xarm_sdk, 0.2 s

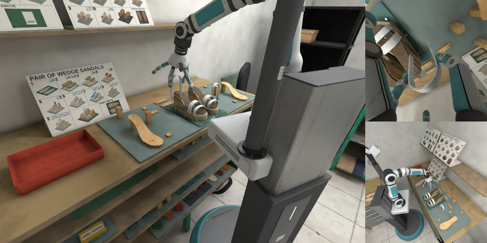R 490 234 225, 24 9 -97, 90 35 26, 158, tips 0 -119 127, 42 -13 153, 69 95 129, -69 95 129, -40 -13 153. Base. Camera -402 577 543, 79 -35 -51, -39 -92 2
arm.set_servo_cartesian([489.7, 233.7, 224.8, 165.2, 0.1, 111.1])
arm.set_gripper_position(850)
arm.move_thumb(0.0, -118.9, 126.7)
arm.move_index(41.8, -12.9, 152.5)
arm.move_middle(68.7, 94.9, 129.4)
arm.move_ring(-68.7, 94.9, 129.4)
arm.move_little(-40.4, -12.6, 152.5)
base.move(0.0, 0.0, 0.0)

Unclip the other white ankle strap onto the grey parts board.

arm.set_servo_cartesian([469.8, 268.7, 200.6, 165.2, -0.1, 111.2])
arm.move_thumb(0.0, -119.0, 126.6)
arm.move_index(34.1, -12.3, 151.4)
arm.move_middle(69.0, 95.1, 128.8)
arm.move_ring(-69.0, 95.1, 128.8)
arm.move_little(-32.7, -12.0, 151.3)
